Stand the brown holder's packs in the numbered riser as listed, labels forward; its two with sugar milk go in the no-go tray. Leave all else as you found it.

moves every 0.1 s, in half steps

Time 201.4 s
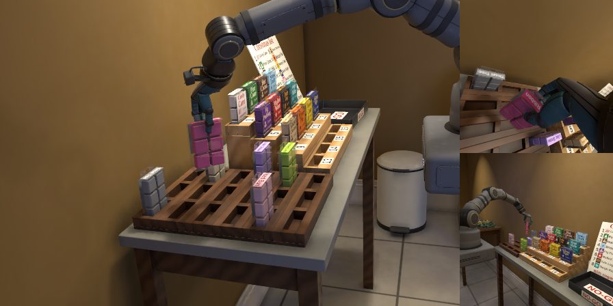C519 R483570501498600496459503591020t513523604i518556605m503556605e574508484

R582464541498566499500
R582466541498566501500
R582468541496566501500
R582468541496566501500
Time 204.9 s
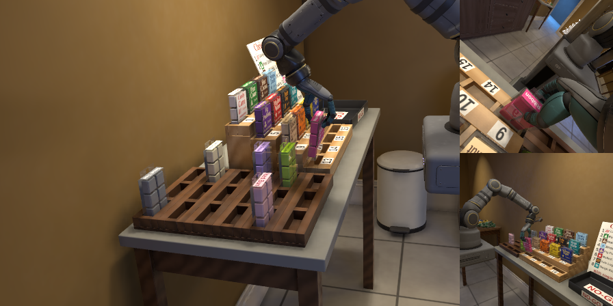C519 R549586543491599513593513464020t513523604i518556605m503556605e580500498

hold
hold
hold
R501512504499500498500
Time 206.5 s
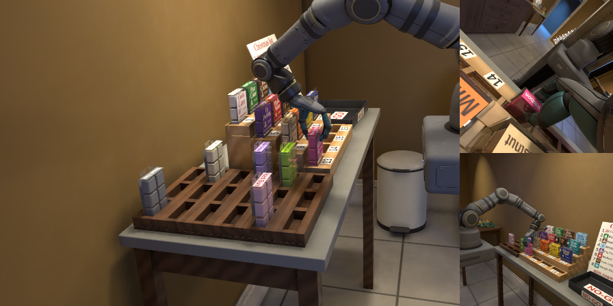C519 R547596546502600500593498464020t513523604i518556605m504556605e571512506

R499504502
hold
hold
hold
Rt500506499i500496499m500498499
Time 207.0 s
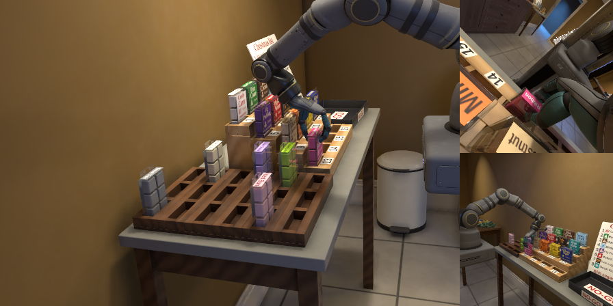C519 R547597546502600499593498464020t513523604i518556605m504556605e571513507

R499496502t500499500i500499500m500499500
Ri500501500m500501500
Rt500499500i500502500m500502500
R502496501t500499500i500503500m500503500
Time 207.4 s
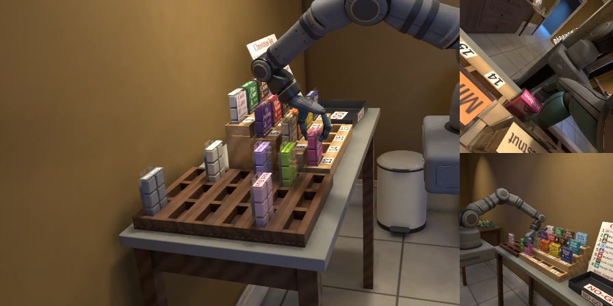C519 R547596546502600499593498464024t512521604i518558605m504558605e571513507

R502492501t500498500i500503500m500503500
R502474501t500497500i500504500m500503500
R500454500500498500500t500496500m500503500
R500432500500490500500
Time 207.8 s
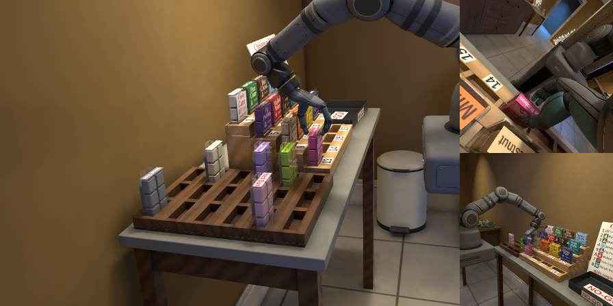C519 R547591546502600500593498464031t512518604i518562605m504562605e572511506

R498420499500476500500
R495424497500456500500
R489436493500438500500
R483452487500424500500
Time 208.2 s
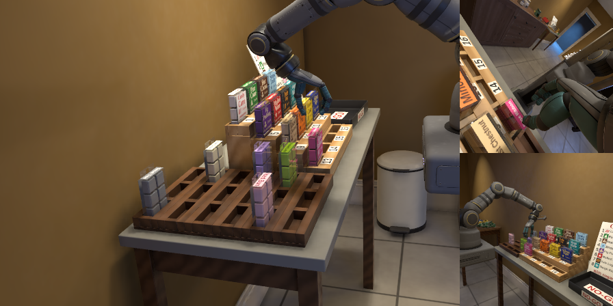C519 R546578545501600500600499493033t512517604i518562605m504562605e577504502

R477464484501416498500
R472472480500412500500e532464465
R470476480500412500500e537462470
R470478480500412500500
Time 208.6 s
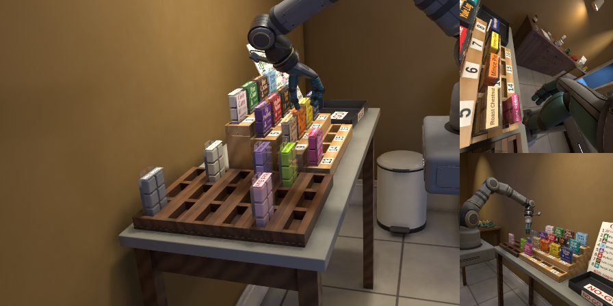C519 R541573541501600501589499546033t512517604i518562605m504562605e582497495

R470482480500414500500
R471484478500412500500
R471486476500412500500
R472488474500412500500
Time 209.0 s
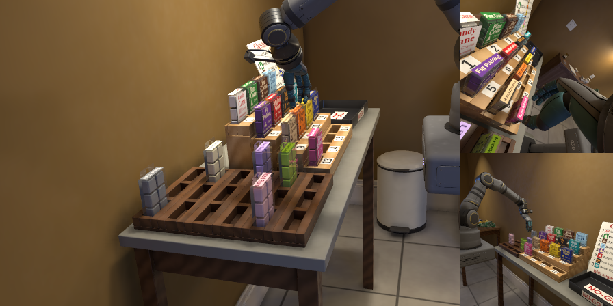C519 R536570537501600501551498586033t512517604i518562605m504562605e590491491

R472492472500414500500
R474494472498414501500
R475498469498414501500
R479502463498414499500
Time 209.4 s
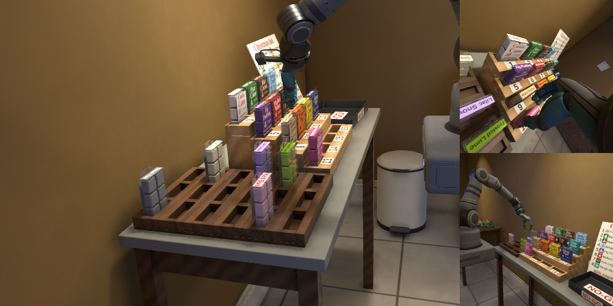C519 R531569531500600501499499600033t512517604i518562605m504562605e600485491

R480508459500414500500
R482516460500416500500
R485522463498416499500
R488530468498416499500
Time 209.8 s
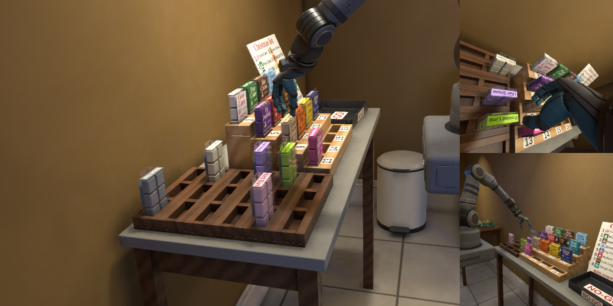C519 R528572524500600501448499585033t512517604i518562605m504562605e607482493

R490538475498416499500
R494544484498420499500
R495548495498426501500
R498542499499442502500
